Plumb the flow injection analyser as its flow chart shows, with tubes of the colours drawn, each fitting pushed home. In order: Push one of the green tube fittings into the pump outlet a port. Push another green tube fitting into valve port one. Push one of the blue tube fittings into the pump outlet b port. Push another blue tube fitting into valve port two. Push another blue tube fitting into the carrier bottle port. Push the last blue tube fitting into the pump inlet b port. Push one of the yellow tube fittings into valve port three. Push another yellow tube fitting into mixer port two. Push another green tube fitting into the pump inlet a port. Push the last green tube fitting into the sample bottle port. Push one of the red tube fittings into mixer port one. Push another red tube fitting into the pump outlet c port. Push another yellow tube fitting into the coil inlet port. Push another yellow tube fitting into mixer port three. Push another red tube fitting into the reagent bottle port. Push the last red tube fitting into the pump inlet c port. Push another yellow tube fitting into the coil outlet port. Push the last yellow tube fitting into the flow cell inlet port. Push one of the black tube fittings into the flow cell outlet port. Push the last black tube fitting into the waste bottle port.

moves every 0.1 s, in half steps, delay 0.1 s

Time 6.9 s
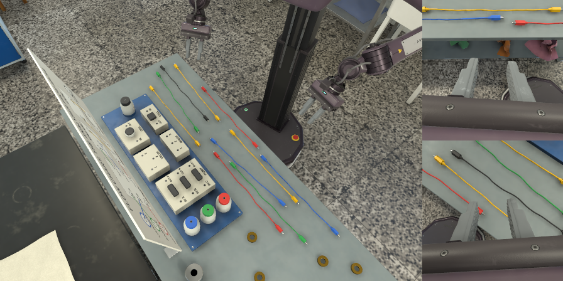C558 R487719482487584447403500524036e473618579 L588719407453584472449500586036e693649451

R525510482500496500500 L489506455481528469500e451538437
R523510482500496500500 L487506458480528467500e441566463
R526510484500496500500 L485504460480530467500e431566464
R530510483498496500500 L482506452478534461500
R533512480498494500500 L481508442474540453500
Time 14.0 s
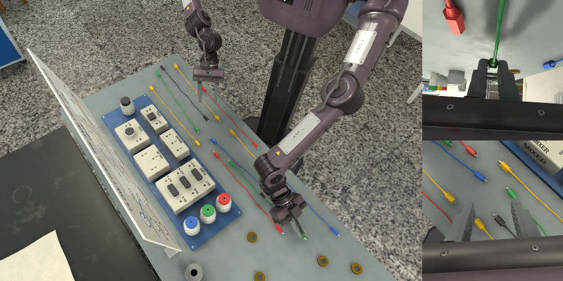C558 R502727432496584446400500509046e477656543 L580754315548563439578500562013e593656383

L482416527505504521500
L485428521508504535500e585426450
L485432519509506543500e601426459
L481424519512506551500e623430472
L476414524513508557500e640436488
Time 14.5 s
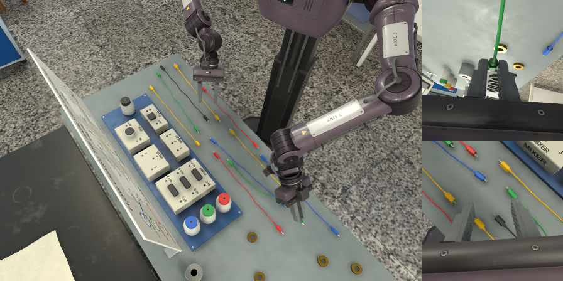C558 R502727432496584446400500508046e477655543 L573732322524578442578519559013e614636368

L474410525512510561500e641446510
L470414529512510561500
L465420532514510561500
L456428542511510557500
L440434558510508551500
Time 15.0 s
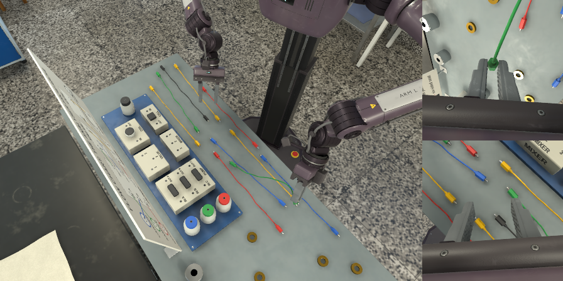C558 R502726432495584446400500508046e477655543 L565709330474584452563552557013e651623371

L425444575509508543500
L414456583506506539500e505506503
R503502493 L411466589508506537500e489508496
R518510471 L411470591508506537500e482512491
R534518446 L413472589508506537500
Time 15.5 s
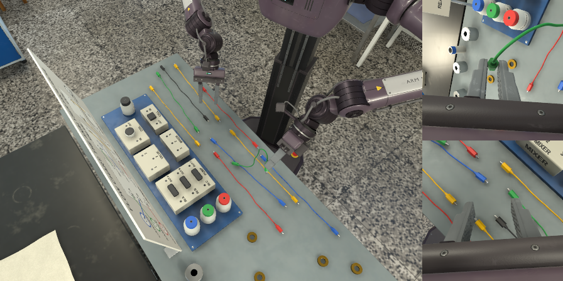C558 R503727430495584445400500509046e478657542 L543697351441571461543568559013e658624374

R548524421500498500500 L417474586506506538500
R558528408500496500500 L422468581506506536500
R558528408 L436454567504506528500
R551524415500498500500 L455442548503504520500e476498490
R543520430 L478436528
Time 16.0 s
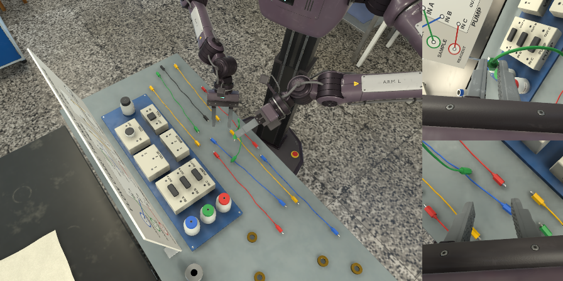C558 R516735407497584446400500507046e489679524 L522687372421552468524575562013e650631371

R536516446500498500500 L496438511
R526512461 L503448504
R518508473498498500500 L502464502
R508504489 L500482502
hold
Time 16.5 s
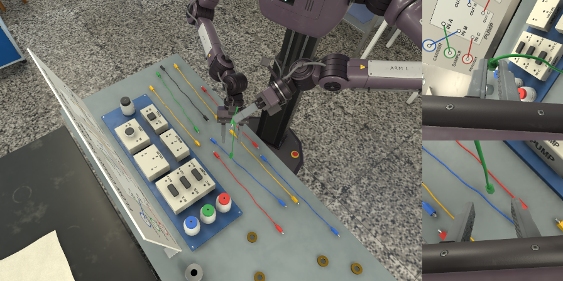C558 R524739394498584446400500505046e495686509 L521674374419550469522575562013e650626371

hold
hold
hold
hold
hold
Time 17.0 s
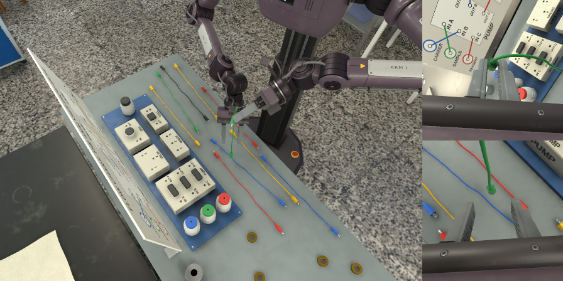C558 R523739394498584445400500505046e495685508 L521674374419550469522575562013e650626371

hold
hold
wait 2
R500514490
R500530478
R500536472
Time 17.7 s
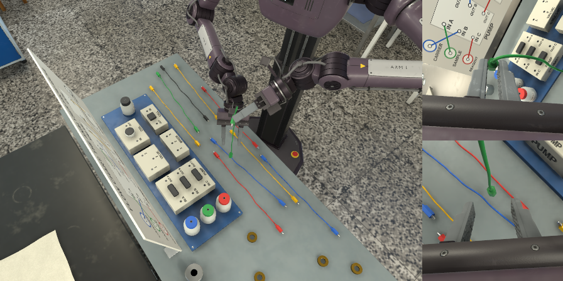C558 R523741392497584445400500505046e495686508 L521674374419550469522575562013e650626371

R500532476500500500460
R499524482500500500460
R502518488500500500460
R499510494
R500502500500500500468
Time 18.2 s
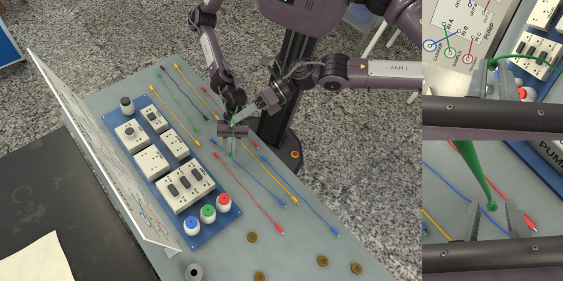C558 R523748386497584446400500505024e497687501 L521674374419550469522575562013e650626371

hold
hold
hold
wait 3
R485474492 L489514482512488502500
R469448481e494498485 L479530457523476504500
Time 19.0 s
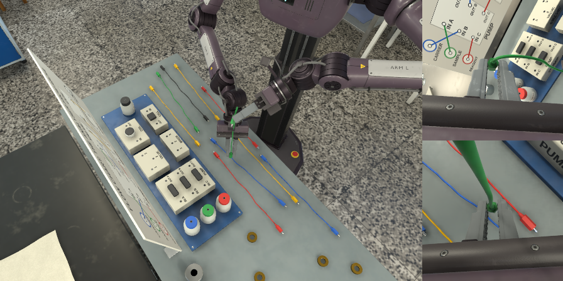C558 R523748386497584446400500505012e497687501 L521674373419550468522575563013e650626371

R452428469 L471544434533466503500
R441418461500502500500 L465554421539458504500e441518485
R430416453500506500500 L462558413543454505500e429522489
R421422448500512500500 L463562411545452505500e430526491
R414430443498522500500 L466560412545452503500
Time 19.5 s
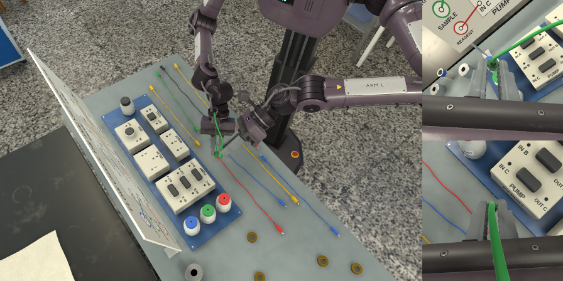C558 R507728375496584446400500508012e498687493 L511689352431560460490547588013e637631368

R411440439498528502500 L466558414543452503500
R416450443498528502500 L467552422539456504500
R423456448496526501500 L473546431535462504500
R434462458496522501500 L477538445531468503500
R444468466498518502500 L483530454525474502500
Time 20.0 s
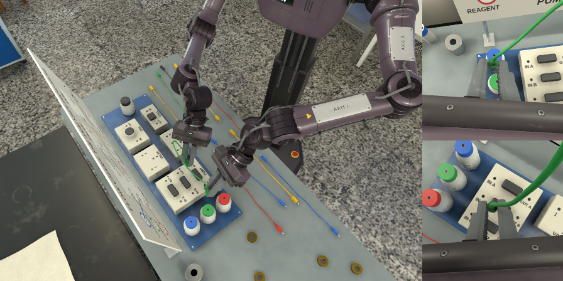C558 R486715360484583447404500530012e497681476 L503703331444573460455514588013e617639368

R460476476498514502500 L487522468516480501500
R473482484498510500500 L492516477512486502500
R487488492500506500500 L496506488
L500500500502498500500
hold
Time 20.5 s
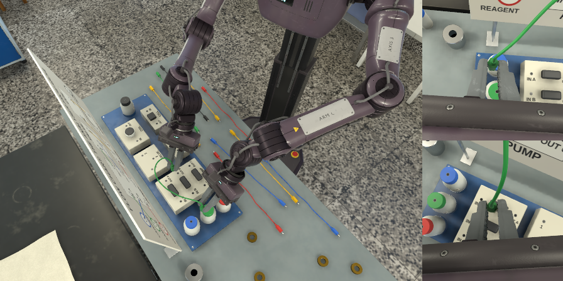C558 R475709353477583449409500541012e495676469 L499709323449578463441500581013e606642371

L502496502
hold
hold
B499496500
B495485500
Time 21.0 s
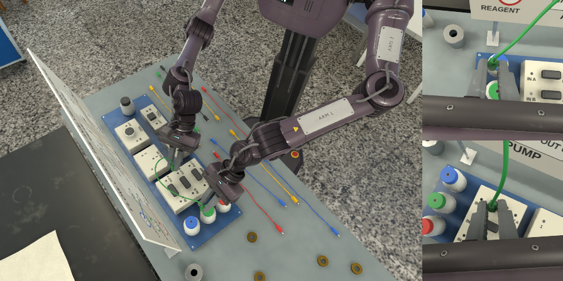C558 R475709353477583449409500541012e495676469 L499709322450578463441500581013e605642371

B490471501
B486459501
B484454501
B485455501
B488463501
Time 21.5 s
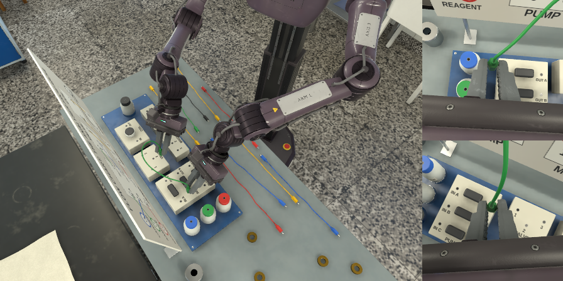C558 R465709367477583449409500541012e484677483 L489709336450578463441500580013e595642385

B492476501
hold
hold
hold
hold
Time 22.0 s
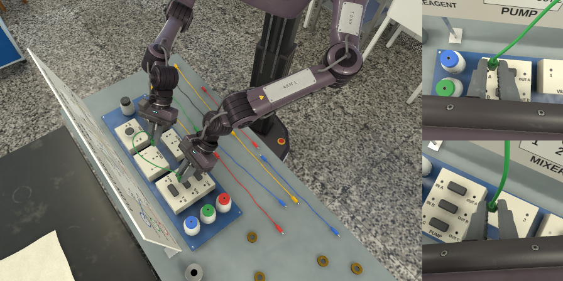C558 R459709375477583449409500540012e477676491 L482710344450578463440500580013e588642394

hold
hold
hold
hold
hold
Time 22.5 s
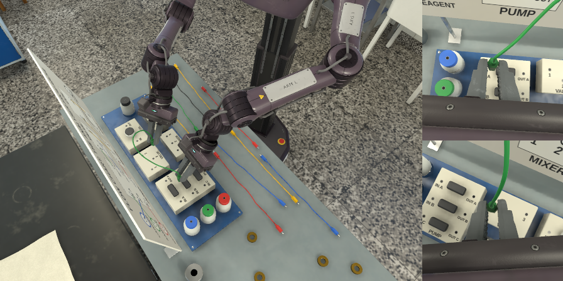C558 R458709376477583448409500541012e477676491 L481709345450578463440500580013e588642394

hold
hold
hold
R492528501 L501512506
R485560494 L503530506
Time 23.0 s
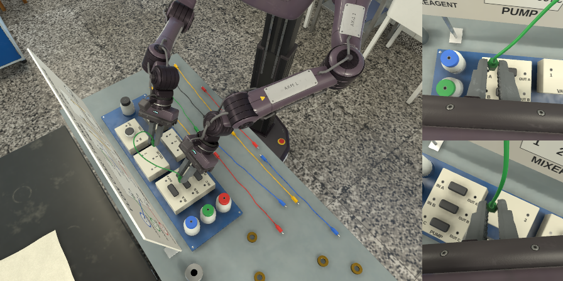C558 R459709376477583449409500540012e477676491 L482709345450578463440500580013e588642394

R480582487 L501536504
R477590483 L500532502
R482586489 L502526502
R489570494 L503518504
R496550499 L503506506
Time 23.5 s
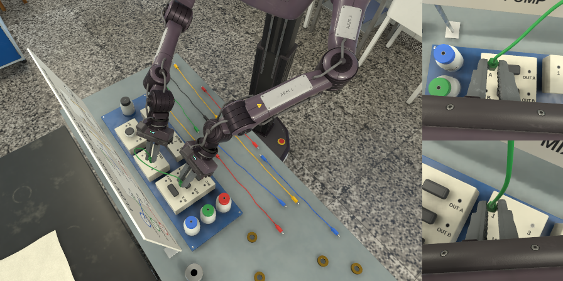C558 R453733372477583449409500541012e476674489 L482719345450578463440500580013e587646396

R501536504
R503518504
L502498502
hold
hold
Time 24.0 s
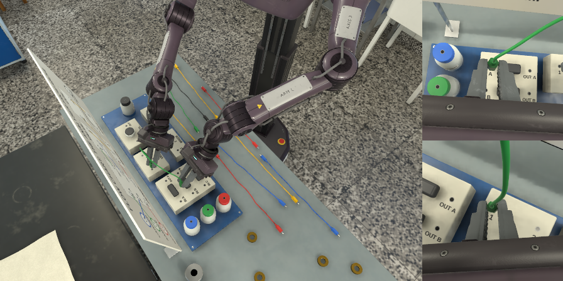C558 R452740371477583448409500540012e478674487 L482719345450578463440500580013e587646396

hold
hold
L501496506
R501498506
hold
hold
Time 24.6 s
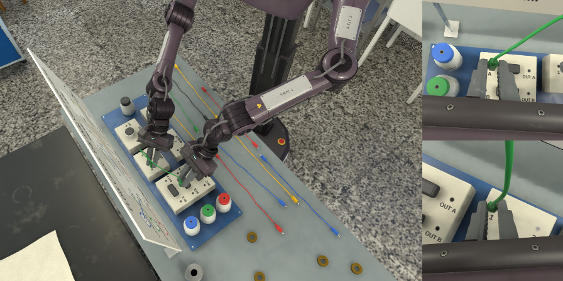C558 R452740372477583448409500540012e477674487 L482719346450578463440500580013e587646396

hold
R498504502
R496512503
R499520504
R501524506
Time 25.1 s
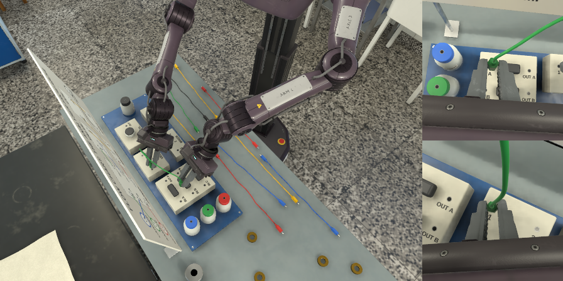C558 R452741372477583449409500540012e478674487 L482719346450578463440500580013e587646396

R503524506
R504528510
R504528510
L500500500
R503510508 L500500500500502500500
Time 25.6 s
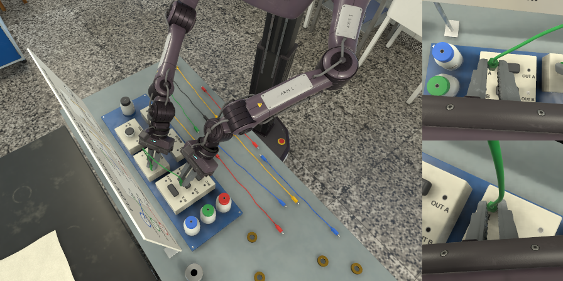C558 R452745372476581447409500541012e479674486 L482719346450578463440500580013e587646396

R501502504 L500498502
R501500504
hold
hold
R503498504500500500510 L499498504
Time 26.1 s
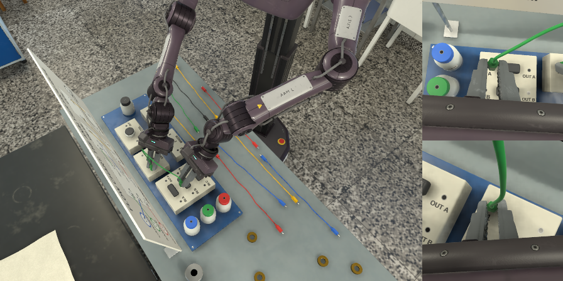C558 R452745372477583448409500540012e479674486 L482719346450578463441500581013e587646396

R503498504500500500509 L497500507
L497502509
L497500509
L495500509
R503492506 L493502509
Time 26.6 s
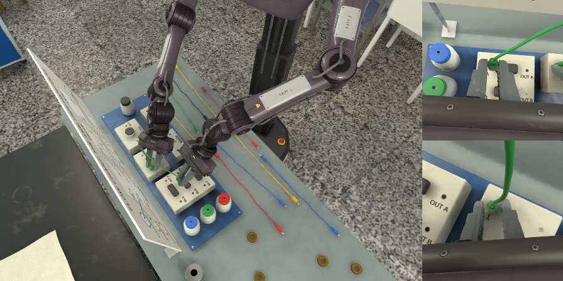C558 R452745372477583448409500540021e479674486 L481719347450578463441500581013e587646396

R506468515 L488506516
R511442533 L480510526
R517424556e477520560 L462516543
R521418578500500500503e481524570 L446526555
R517430592 L446536553
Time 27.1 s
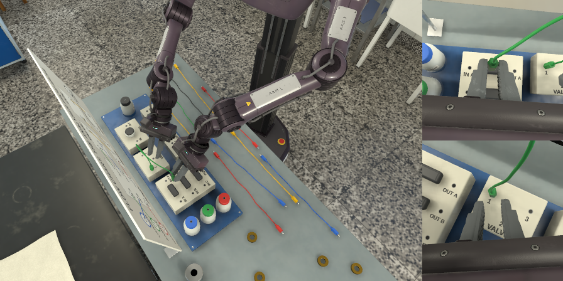C558 R455732380477582448409500540021e475678496 L474723353450578464441500581013e582648399

R516450597 L458546543
R514464585 L478550526
R513472569 L495548509
R513478553502500500500 L504540501
R510484537 L506528501
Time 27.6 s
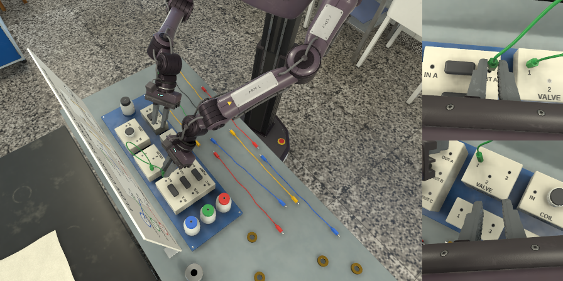C558 R459720403477582448408500540024e476685517 L465736361450578463441500581013e569654408

R505492519 L505514503
R503498508
hold
hold
hold
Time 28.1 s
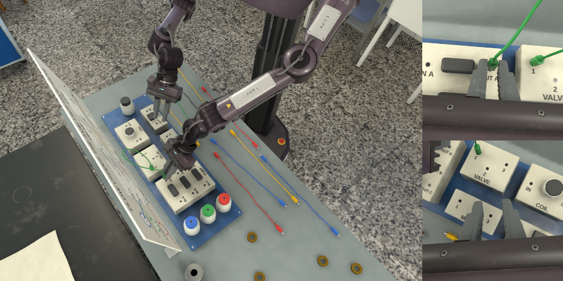C558 R460719406477583449408500540024e478686521 L465740361450578463441500581013e568655410

hold
R504498501 L506496501
R504498499
R504500499
L504498501
R502498502
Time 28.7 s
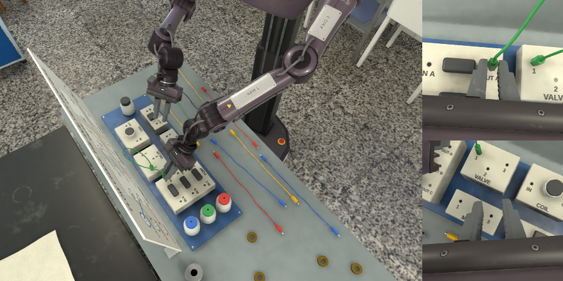C558 R460719406477583449408500540024e478686520 L466739361450578463441500581013e568655410

hold
L505500503
L505508503
L505516503
L507522503
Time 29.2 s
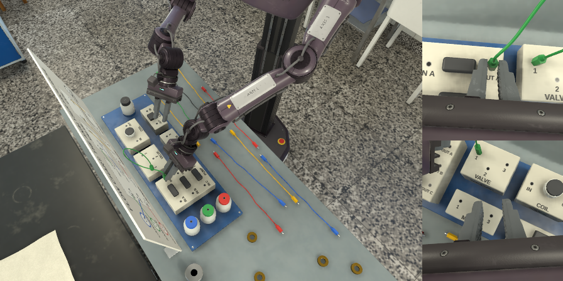C558 R460719406477583449408500540024e478686520 L466741361450578463441500581013e567656411

L509524503
L509526505
L509528507
L509526507
L509514505
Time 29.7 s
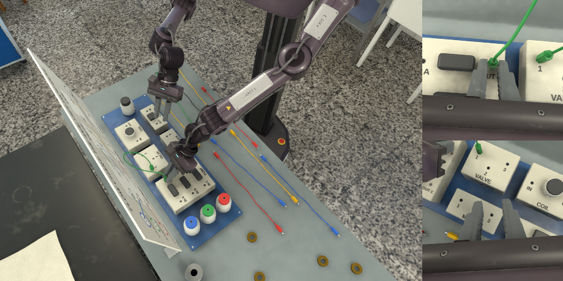C558 R460719406477583449408500540024e478686520 L466745361448577462441500581013e564658415

L507504503
L507500503
hold
hold
hold
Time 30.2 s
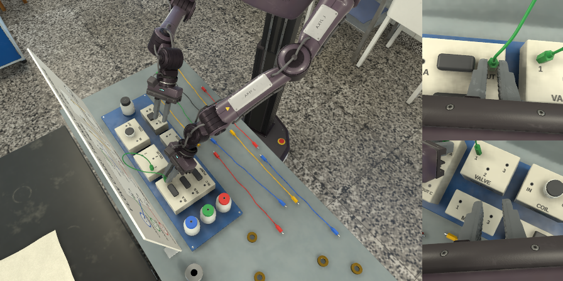C558 R460719406477583449408500540024e478686520 L466745361449578463441500581013e565657414

hold
R510500515500496500522 L505498503500500498510
R519504529500492500500 L505498503500500498508
R527506542500490500500
R533506551500488500500e503502542
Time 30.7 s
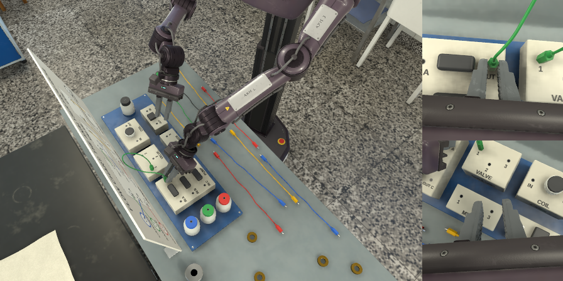C558 R462719409479583448407500538029e479687523 L466745361450578463441501581013e564657414

R538508559502488500500e502498550 Le490492504
R541510564502486500500e503494556 L507492503
R541510564502484500500 L516472510
R540510560500486500500 L527452518
R542508558500486500500 L533426519
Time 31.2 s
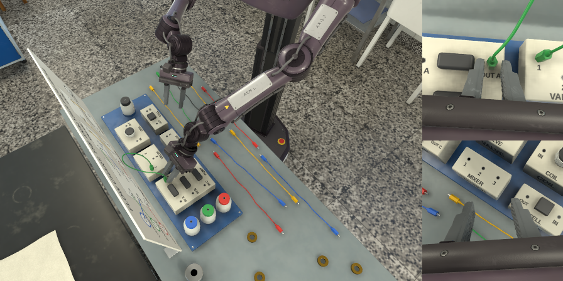C558 R471722425486583447403500525046e480686540 L467743362450578463441501581021e567656411

R542510560502486500500 L534402523502500502503
R538510559502486500500 L527384516e552462457
R533508555500488500500 L519378505500502500500e531456467
R528508548500490500500 L545412489492512485500e532456471
R527508542500490500500 L591466475483526468500e542460473
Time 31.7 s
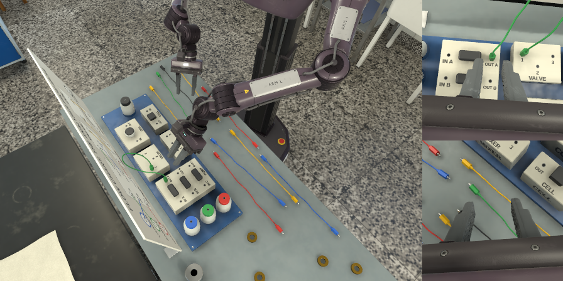C558 R482724441493584446401500513046e479679557 L474716366449578463441500581024e585648398

R524506535500490500500 L620504465477532459500e553464475
R523504531502492500500 L629520461477534457500
R520502525500494500500 L630526463477536455500
R513502520500496500500 L628528465477536455500
R508502513 L626530466481534455500e545474493
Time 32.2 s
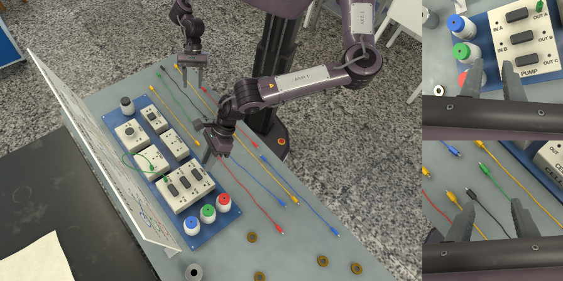C558 R487726450497584445400500505046e478673567 L504716357468585459473534590024e600639391

L626530466486532454500
L626530464490532451500
L626532466490532449500
L624530466490532449500
L624530466490534451500e522488500
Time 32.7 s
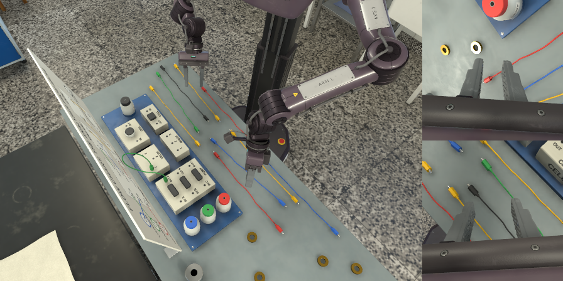C558 R488726451498584446400500504046e478671568 L538725347493588453521547585024e612634390

L626530466490534449500e518484499
L624530468490532449500
L622530466492532451500
L622532466492532451500
L615528469490530453500
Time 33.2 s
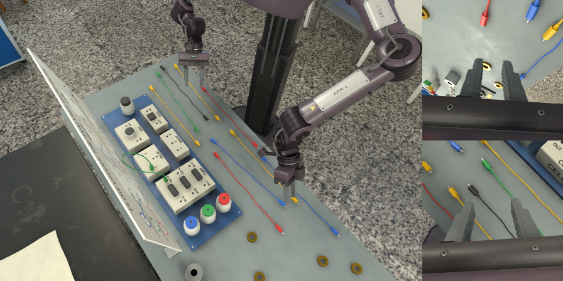C558 R488726451498584446400500504046e478671568 L572733337517581444566533567024e619631391

L605524473491528457500
L590520477492526463500e526512508
L574516482493522471500e532520513
L559512487494516477500e526520512
L543510489497510482500e511514506
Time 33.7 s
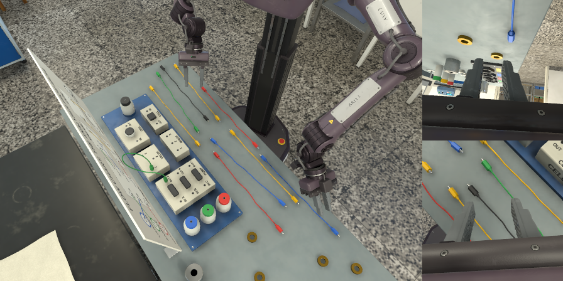C558 R488726451498584446400500504046e478671568 L599740329530567432589507545024e627633393

L523506494498506490500
L508500499
hold
hold
hold
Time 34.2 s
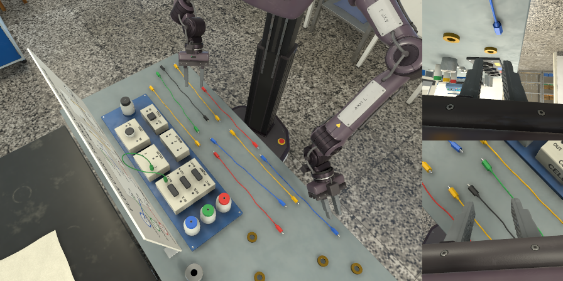C558 R488726451498584446400500504046e478671568 L605742327532563429591500541024e629635394

hold
hold
R497500505 L496500503
hold
R499502504
hold
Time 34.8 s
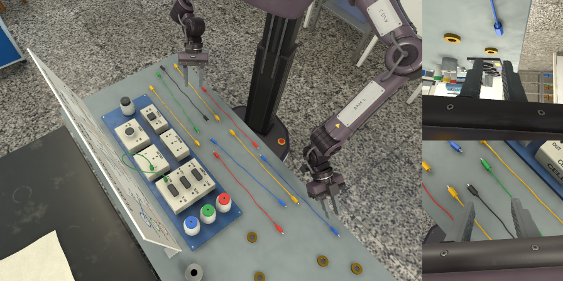C558 R488726451498584446400500504046e478671568 L605742327532563429591500541024e628635394

hold
L505512495500492500500
L512528486498484500500
L515540479498478498500
L517542477500476498500
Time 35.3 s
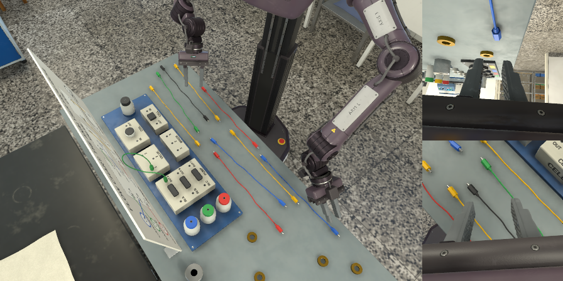C558 R488727452498584446400500504046e478671568 L606746325536563431589500546024e625639394

L516540483500478500500
L514534488500484500500
L511528492500492500500
L507522495
L504516497
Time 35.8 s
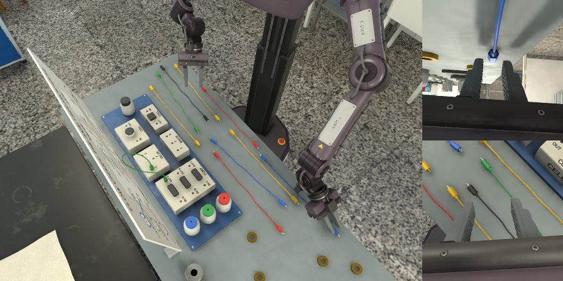C558 R488727451498584446400500504046e478671568 L610757320547563438580499560024e613651396

L502510500
L502504502
L500500502
hold
L500498502498500500477
hold
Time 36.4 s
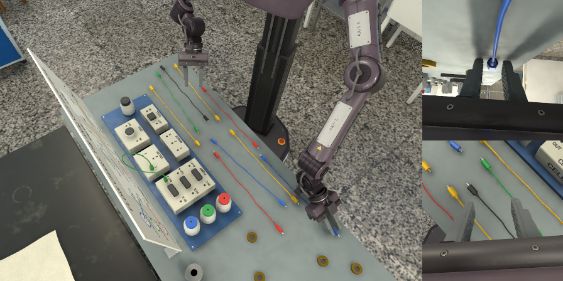C558 R488727451498584446400500504046e478671568 L610760319547563438580500560024e610654397

hold
hold
hold
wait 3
R504498501 L492472513
R506500499 L483444523502498502500
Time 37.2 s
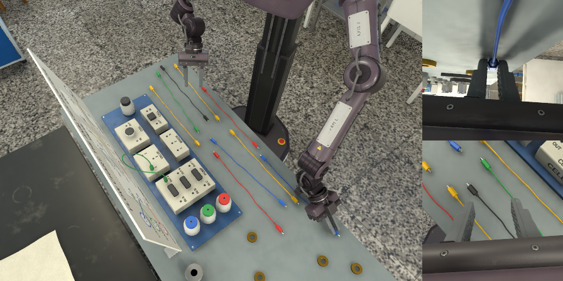C558 R488727451498584446400500504046e478671568 L610760319547562438580500560013e610654397

R508500497 L478420528503498506500
R508500497500498500500 L477408532502500512500
R508500499 L476408530507504529500
R508500499 L476412528512506549500
R508500499 L476410528513508557500
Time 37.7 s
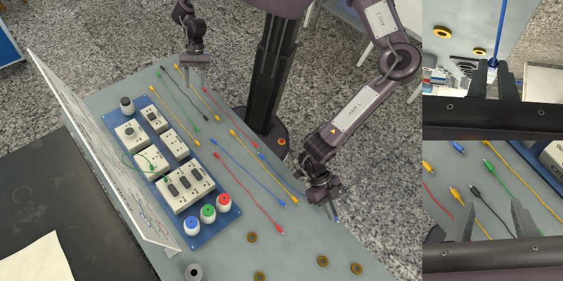C558 R490727450498584446400500503046e478672567 L604740326539569439580507560012e628638394

R508500499 L474410526512508559500
R506500497 L470410527512508561500
R506502497 L468412527512510561500
R511502492500498500500 L465418532512510559500
R522504484500496500500 L458426539511510557500
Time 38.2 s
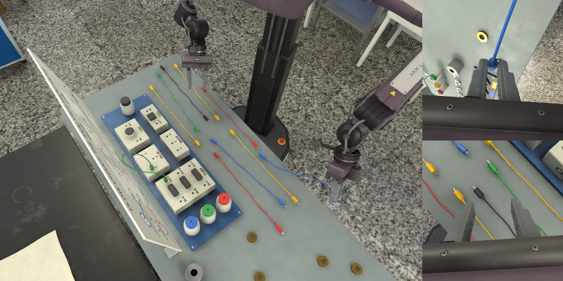C558 R492727449498584446400500503046e479674565 L597716333491585448570543557012e659623410

R549510464500494500500 L442434558513508553500
R576514441498492500500 L429442574509508545500
R590514431498490500500 L419454586508508539500
R594516430500490500500 L413464591508506539500e516500526
R594516428500490500500e516536408 L411470591508506537500e511504520
